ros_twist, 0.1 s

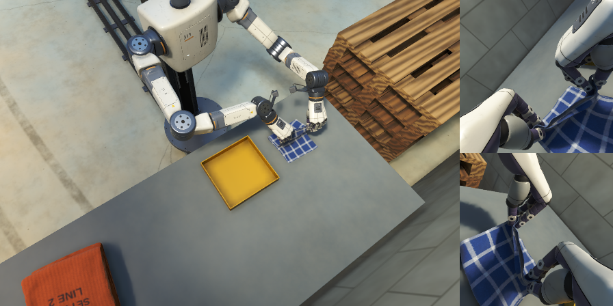R 636 52 881, 11 4 -99, 94 31 12, 0, tips 15 38 125, 26 48 125, 9 51 127, -10 43 56, -22 41 51. L 685 165 899, 10 -7 -99, -81 58 -12, 0, tips 14 -39 125, 19 -52 126, 4 -51 126, -13 -47 121, -28 -49 109. Base. Camera 878 -531 2006, -28 29 -91, 68 73 2

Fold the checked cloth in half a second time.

right_twist: {linear: {x: -0.049, y: 0.002, z: 0.056}, angular: {x: 0.05, y: -0.09, z: -0.01}}
right_gripper: {position: 0.000}
right_thumb: {thumb_x: 0.000, thumb_y: 0.000, thumb_z: 0.000}
right_index: {index_x: 0.000, index_y: 0.000, index_z: 0.000}
right_middle: {middle_x: 0.000, middle_y: 0.000, middle_z: 0.000}
right_ring: {ring_x: 0.000, ring_y: 0.000, ring_z: 0.000}
right_little: {little_x: 0.000, little_y: 0.000, little_z: 0.000}
left_twist: {linear: {x: -0.063, y: 0.009, z: 0.049}, angular: {x: -0.06, y: -0.08, z: 0.01}}
left_gripper: {position: 0.000}
left_thumb: {thumb_x: 0.000, thumb_y: 0.000, thumb_z: 0.000}
left_index: {index_x: 0.000, index_y: 0.000, index_z: 0.000}
left_middle: {middle_x: 0.000, middle_y: 0.000, middle_z: 0.000}
left_ring: {ring_x: 0.000, ring_y: 0.000, ring_z: 0.000}
left_little: {little_x: 0.000, little_y: 0.000, little_z: 0.000}
cmd_vel: {linear: {x: 0.000, y: 0.000}, angular: {z: 0.00}}
